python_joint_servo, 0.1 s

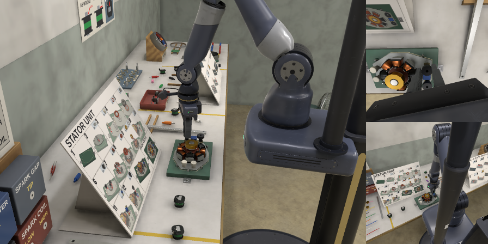R joints 3 46 116 0 18 155, 376 -13 865, 0 0 -100, 38 -93 0, 25. Torso joints 587. Base. Camera 148 1086 1483, 19 -87 -46, -97 -22 2
arm.servo_j([0.045, 0.799, 2.029, 0.007, 0.311, 2.706])
arm.gripper.move(0.025)
torso.move(0.587)
base.move(0.000, 0.000, 0.000)

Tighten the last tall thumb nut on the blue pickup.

arm.servo_j([0.042, 0.796, 2.031, 0.006, 0.312, 2.578])
arm.gripper.move(0.040)
